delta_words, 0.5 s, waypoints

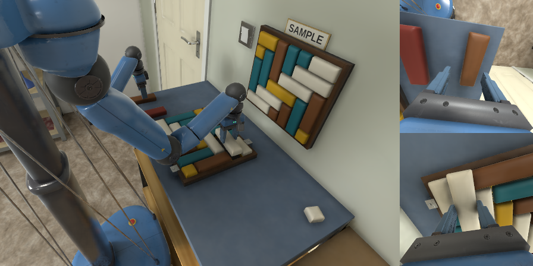R 150 653 713, 1 100 2, -92 2 -40, 48. L -286 669 1080, 5 99 11, -41 -8 91, 71. Base. Camera 741, 3 66 75, 100 -4 0

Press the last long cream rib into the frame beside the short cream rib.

R right 4 down 2 away 8 tipnear 1 ccw 4 tipleft 1 close 10 L left 14 down 2 away 10 tipaway 0 B500500500
